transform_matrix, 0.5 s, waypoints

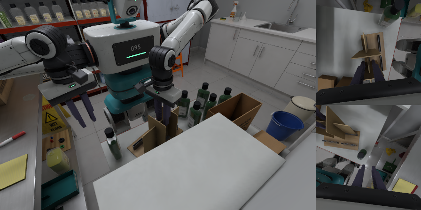R 310 -300 234, 0 0 -100, 20 -98 0, 26. L 417 -55 168, 0 0 -100, -98 -20 0, 26. Base. Camera 729 -293 586, -62 43 -65, 59 81 -2
right matrix: 0.979 0.205 -0.001 0.310 0.205 -0.979 0.000 -0.300 -0.001 0.000 -1.000 0.234; gripper: 0.026
left matrix: 0.203 -0.979 0.001 0.417 -0.979 -0.203 0.004 -0.055 -0.004 -0.002 -1.000 0.168; gripper: 0.026
base: 0.000 0.000 0.000

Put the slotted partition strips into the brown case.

left matrix: 0.203 -0.979 -0.002 0.417 -0.979 -0.203 -0.003 -0.055 0.003 0.003 -1.000 0.160; gripper: 0.000
